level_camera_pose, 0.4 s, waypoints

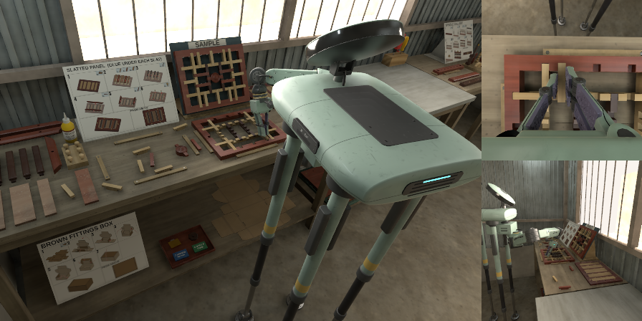R 194 813 1216, 23 91 -36, -85 0 -53, 13. Base. Camera 861, 7 63 77, 99 -11 0
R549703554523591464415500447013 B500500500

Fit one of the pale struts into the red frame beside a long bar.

R549706554523591464415500447000
